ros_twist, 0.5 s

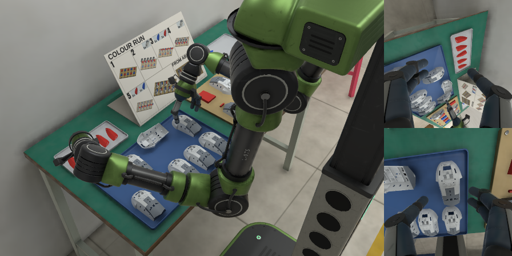R 504 -48 75, 0 -1 -100, -3 -100 1, 77, tips 0 -48 146, 12 47 147, -12 46 147. L 530 372 182, 43 -25 -87, 83 -27 49, 75, tips 0 47 145, 12 -46 147, -12 -46 146. Base. Camera -189 753 1050, 45 -55 -70, -77 -64 0

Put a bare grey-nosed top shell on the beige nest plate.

right_twist: {linear: {x: 0.000, y: 0.000, z: 0.000}, angular: {x: 0.00, y: 0.00, z: 0.00}}
right_gripper: {position: 0.063}
right_thumb: {thumb_x: 0.000, thumb_y: 0.010, thumb_z: -0.001}
right_index: {index_x: 0.000, index_y: -0.004, index_z: -0.001}
right_middle: {middle_x: 0.000, middle_y: -0.005, middle_z: -0.001}
left_twist: {linear: {x: 0.001, y: 0.000, z: 0.000}, angular: {x: 0.00, y: 0.00, z: 0.00}}
left_gripper: {position: 0.076}
left_thumb: {thumb_x: 0.000, thumb_y: 0.000, thumb_z: 0.000}
left_index: {index_x: 0.000, index_y: 0.000, index_z: 0.000}
left_middle: {middle_x: 0.000, middle_y: 0.000, middle_z: 0.000}
cmd_vel: {linear: {x: 0.000, y: 0.000}, angular: {z: 0.000}}
